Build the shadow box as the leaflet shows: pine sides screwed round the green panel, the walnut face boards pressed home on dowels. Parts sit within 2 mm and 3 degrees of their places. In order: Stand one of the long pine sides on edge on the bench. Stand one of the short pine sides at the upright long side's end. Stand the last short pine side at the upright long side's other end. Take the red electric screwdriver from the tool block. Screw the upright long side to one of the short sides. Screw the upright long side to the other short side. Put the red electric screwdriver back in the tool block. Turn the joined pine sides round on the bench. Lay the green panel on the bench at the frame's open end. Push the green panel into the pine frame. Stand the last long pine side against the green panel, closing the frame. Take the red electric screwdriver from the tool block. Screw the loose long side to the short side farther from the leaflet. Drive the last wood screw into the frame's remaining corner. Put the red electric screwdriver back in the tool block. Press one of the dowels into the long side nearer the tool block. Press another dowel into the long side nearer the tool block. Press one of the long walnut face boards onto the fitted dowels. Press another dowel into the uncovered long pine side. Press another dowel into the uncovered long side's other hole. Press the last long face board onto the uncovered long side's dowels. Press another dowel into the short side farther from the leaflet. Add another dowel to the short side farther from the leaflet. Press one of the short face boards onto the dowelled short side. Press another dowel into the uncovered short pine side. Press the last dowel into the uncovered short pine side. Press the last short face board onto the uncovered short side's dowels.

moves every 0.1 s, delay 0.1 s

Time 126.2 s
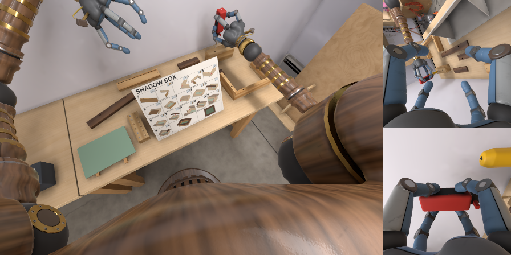C565 R541621469452500588436569466053t500464677i538499677m498537677r461502677e627626316 L441594398570571494443550435114t500566679i567500679m500433679r434500678e360579309

R499463498
R500452499t499529484i457510473m507455471
R499445499
R499444498
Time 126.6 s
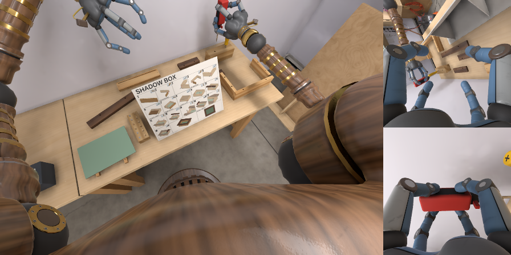C565 R541607469452500588436569466053t500464677i538499677m498537677r461502677e631618319 L441594398570571494443550435114t500566679i567500679m500433679r434500678e360580309

R499445498
R500444498
R500449499
R499458498t499529484i456511473r544491473
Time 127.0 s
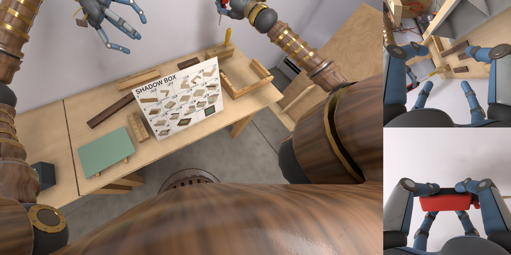C565 R541580469452500588436569466053t500464677i538499677m498537677r461502677e639596326 L441594398570571494443550435114t500566679i567500679m500433679r434500678e360580309

R499471498e500483508
R499487498e497496505
Re496502504
hold
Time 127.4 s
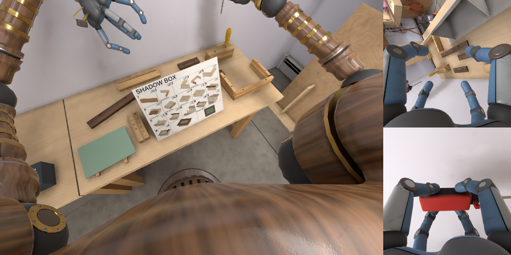C565 R541571469452500588437569466054t500464677i538500677m498537677r461502677e640592327 L441594398570571494443550435114t500566679i567500679m500433679r434500678e360580309

Ri457512473m508455471
R499497498 B499501501
B495505502
B489511503
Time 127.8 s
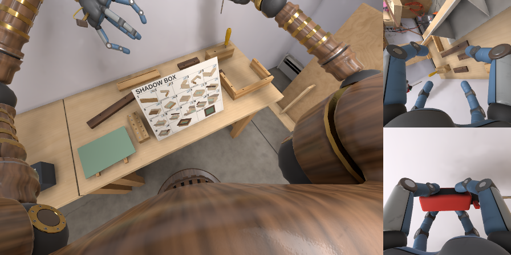C565 R541571469452500588436569466054t500464677i538500677m498537677r461502677e639592326 L441594398570571493443550435114t500566679i567500679m500433679r434500678e359580308

B483517505
Rt499529484i456513472m509455470r544490472 B477522507
B472527509
B467532510
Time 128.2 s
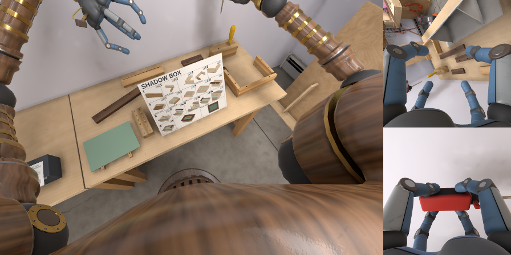C565 R540571468452499588437569466054t500464677i538500677m498537677r461502677e639592326 L441594397570571493443550435114t500566679i567500679m500433679r434500678e359580308

B463535512
B460538513
B457542514
B454545514
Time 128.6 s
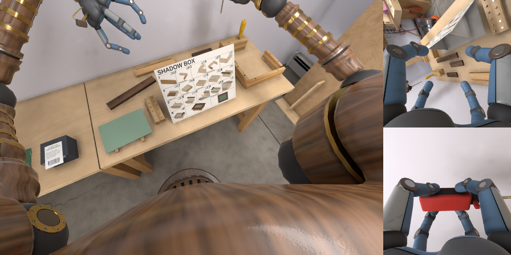C565 R541571468452499588436569466054t500464677i538500677m498537677r461502677e637592324 L441594398570571493443550435114t500566679i567500679m500433679r434500678e357580305

B451546515
Rt499529484i456514472m510455470 B450547516
B450548516
Rt499529484 B450548516
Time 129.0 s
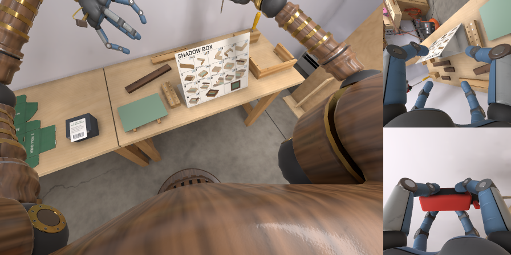C565 R541571468452499588436569466054t500464677i538500677m498537677r461502677e637592325 L441594398570571494443550435114t500566679i567500679m500433679r434500678e357580305

Rt499529485i456515472m511454470r544489473 B450547516
Rt499529485 B452546515
Rt499529485 B455544514
Rt499529485 B457541514
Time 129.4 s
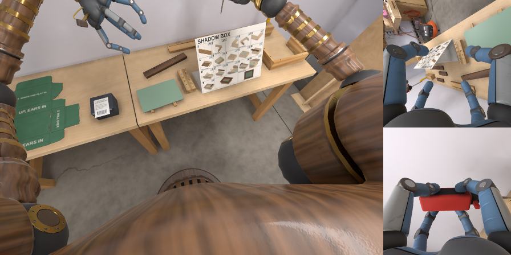C565 R541571469452499588436569466054t500464677i538500677m498537677r461502677e640592327 L441594398570571494443550435114t500566679i567500679m500433679r434500678e360580309

Rt499529485 B460538513
Rt499529485 B465534511
Rt499529485 B469530510
Rt499529485 B474526509
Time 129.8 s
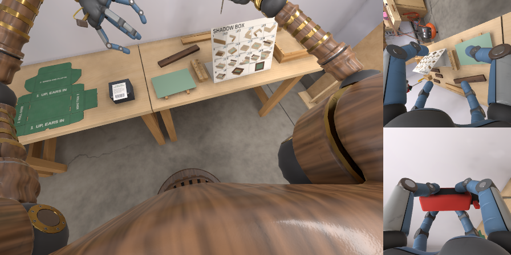C565 R541571469452499588436569466054t500464677i538500677m498537677r461502677e638592327 L442594398570571494443550435114t500566679i567500679m500433679r434500678e359580307

Rt499529485i456516472m512454470 B479521507
Rt499529484 B485515504
Rt499529484 B490509503
Rt499529484r544488472
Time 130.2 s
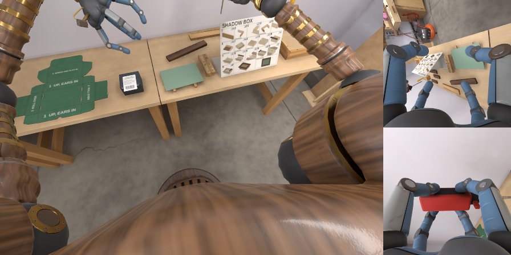C565 R541571469452499588437569466054t500464677i538500677m498537677r461502677e640592328 L442594398570571494444550435114t500566679i567500679m500433679r434500678e361580310

Rt498529484
Rt498529484
Rt498529484
Rt498529484m513454469
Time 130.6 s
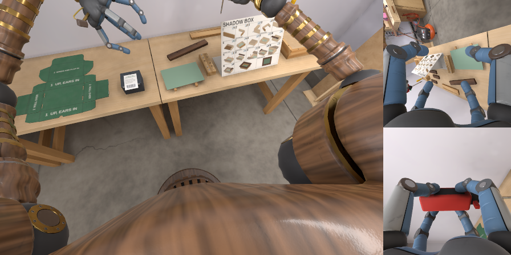C565 R541571469452500588436569466054t500464677i538500677m498537677r461502677e639592327 L441594398570571493443550435114t500566679i567500679m500433679r434500678e360580309

Rt498529484i456517471
Rt498529484
Rt498529484m513455470
Rt498529484
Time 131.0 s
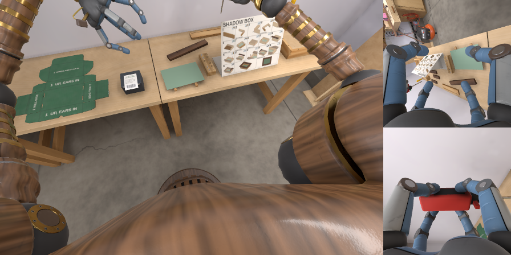C565 R541571469452499588436569466054t500464677i538500677m498537677r461502677e640592327 L441594398570571494443550435114t500566679i567500679m500433679r434500678e360580309

Rt498529485
R499499497t498528485
R496504490500504500500t498528485m514455470
R492511483500509500500t498529485
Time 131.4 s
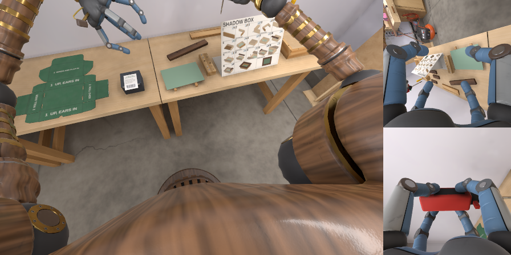C565 R541571468452499588436569466054t500464677i538500677m498537677r461502677e639592327 L441594398570571494443550435114t500566679i567500679m500433679r434500678e360580309

R488519476500514500500t498529485e475554497
R487524470500517500500t498528485i456518471r544487472e468560495
R486525467500518500500t498528485e460561495
R486525468500519501500t498528485
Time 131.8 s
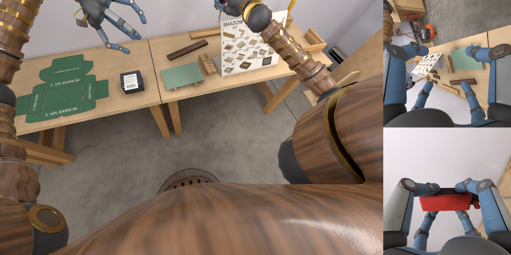C565 R537581458473500596431569480054t500464677i538500677m498537677r461502677e627620324 L441594398570571494443550435114t500566679i567500679m500433679r434500678e360579309

R486525468500519501500t498528485
R487526468499519500500t498528485m515455470
R487528468499519500500t498528485
R486532469500518500500t498528485
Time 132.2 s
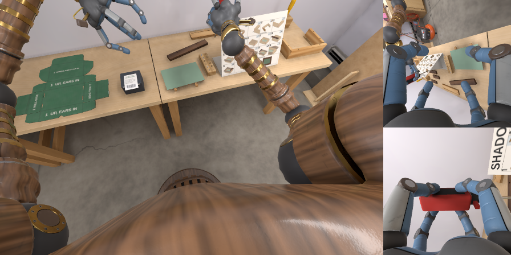C565 R533593445500502600428569499054t500464677i538500677m498537677r461502677e608639321 L441594398570571494443550435114t500566679i567500679m500433679r434500678e360580309

R489539475500514500500t498528485
R493546483500510501500t498528485e476525482
R497547491t498528485e487519480
R499544497500502500500t498528485
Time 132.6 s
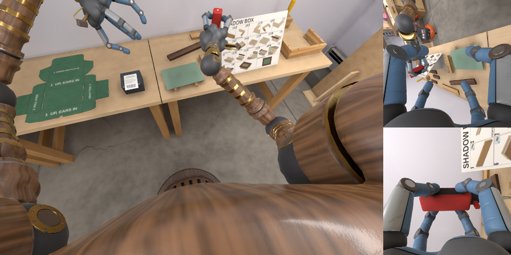C565 R530608436517502598428569512054t500464677i538500677m498537677r461502677e598649316 L442594398570571494443550435114t500566679i567500679m500433679r434500678e361580309

R501538499t498528485i456519471m516455470
R500534499t498528485
R500527498t498528485
R500519498t498528485
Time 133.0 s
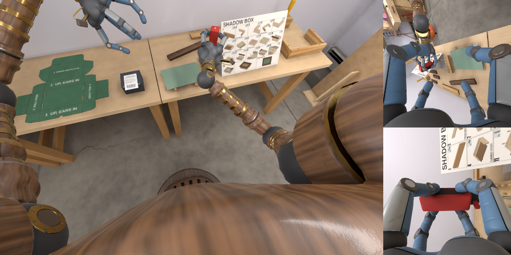C565 R529628436519501598428568513054t500464677i538500677m498537677r461502677e596656305 L441594398570571494443550435114t500566679i567500679m500433679r434500678e360580309

R500510499t498528485
R500502499t498528485
Rt498528485
Rt498528485
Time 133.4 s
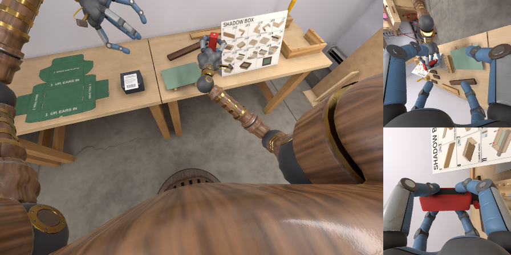C565 R529632436519502598428569513054t500464677i538500677m498537677r461502677e595656304 L441594398570571494443550435114t500566679i567500679m500433679r434500678e360580309

Rt498528485m517455470
R501499499t498528485r544486472
R502501499t498528485
R503502499t498528485i456520470
R503503499t498528485
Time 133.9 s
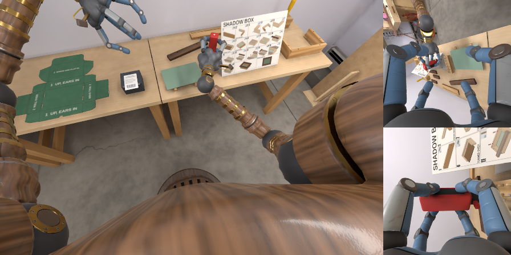C565 R530633436519502598428569513054t500464677i538500677m499537677r461502677e596657303 L441594398570571494443550435114t500566679i567500679m500433679r434500678e360580309

R502503499t498528485
R501502499t498528485
R501501499t498528485
R500502499t498528485
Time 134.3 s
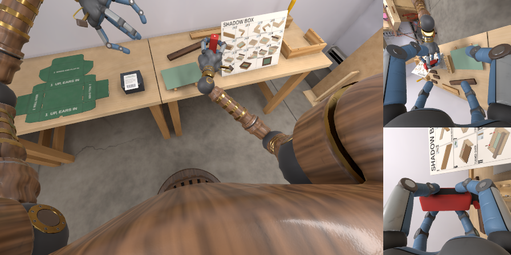C565 R530634436519502598428569513054t500464677i538500677m498537677r461501677e596657303 L441594398570571494443550435114t500566679i567500679m500433679r434500678e360580309

R500502499t498528485
R500502499t498528485m518455469
Rt498528485
Rt498528485
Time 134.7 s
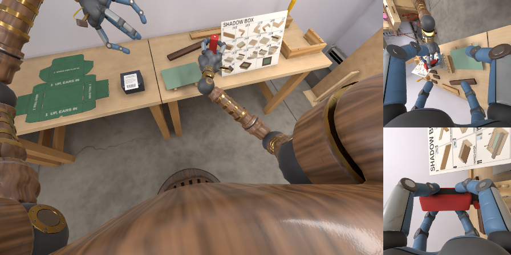C565 R531635436519501598428569513054t500464677i538500677m498537677r461501677e596657303 L441594398570571494443550435114t500566679i567500679m500433679r434500678e360580310

Rt498528485
Rt497528485
Rt497528485m519455469
Rt497528485
